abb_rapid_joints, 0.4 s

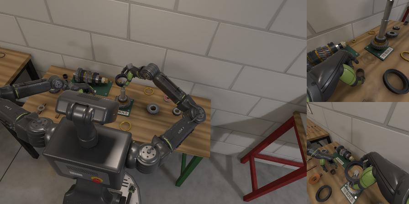R joints 85 36 -67 105 84 -63 54, 474 10 1026, -21 47 -86, 90 44 2, 49, tips 15 3 125, 14 90 126, 6 45 63, -10 43 56, -22 42 51. L joints 73 74 -89 114 100 -33 17, 425 204 840, -19 -48 -86, -93 37 -1, 31, tips 15 -15 124, 15 -79 126, 6 -44 74, -10 -40 66, -22 -39 60. Torso joints 338. Base. Camera -280 -214 1895, 60 3 -80, 20 -97 12
T_ROB_R: MoveAbsJ [84.8,35.6,-66.6,105.2,83.7,-63.4,53.7], vmax, fine, tool0;
T_ROB_R: g_MoveTo 49.1;
T_ROB_R: Set_thumb [15.3,3.4,124.6];
T_ROB_R: Set_index [14.3,89.9,125.5];
T_ROB_R: Set_middle [6.5,45.1,62.9];
T_ROB_R: Set_ring [-9.9,43.2,55.7];
T_ROB_R: Set_little [-21.7,41.7,50.6];
T_ROB_L: MoveAbsJ [72.8,74.5,-89.0,114.4,99.6,-33.3,17.0], vmax, fine, tool0;
T_ROB_L: g_MoveTo 31.4;
T_ROB_L: Set_thumb [15.0,-14.7,124.4];
T_ROB_L: Set_index [15.2,-78.6,125.6];
T_ROB_L: Set_middle [6.2,-43.5,74.3];
T_ROB_L: Set_ring [-9.8,-40.2,66.2];
T_ROB_L: Set_little [-21.5,-39.1,59.7];
Set_torso [338.4];
Set_base [0.0,0.0,0.0];

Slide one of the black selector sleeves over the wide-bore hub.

T_ROB_R: MoveAbsJ [75.9,37.6,-71.6,107.5,75.4,-54.9,53.0], vmax, fine, tool0;
T_ROB_R: g_MoveTo 33.7;
T_ROB_R: Set_thumb [17.5,34.4,121.6];
T_ROB_R: Set_index [16.9,60.0,122.6];
T_ROB_R: Set_middle [6.5,44.4,62.6];
T_ROB_R: Set_ring [-10.2,42.6,55.9];
T_ROB_R: Set_little [-21.3,41.7,50.5];
T_ROB_L: MoveAbsJ [72.5,74.4,-89.2,114.2,99.6,-32.8,16.6], vmax, fine, tool0;
T_ROB_L: g_MoveTo 30.6;
T_ROB_L: Set_thumb [15.1,-14.6,124.5];
T_ROB_L: Set_index [15.2,-78.7,124.9];
T_ROB_L: Set_middle [6.2,-43.3,74.6];
T_ROB_L: Set_ring [-9.9,-40.2,65.8];
T_ROB_L: Set_little [-21.3,-39.1,59.7];
Set_torso [341.7];
Set_base [0.1,0.0,0.0];
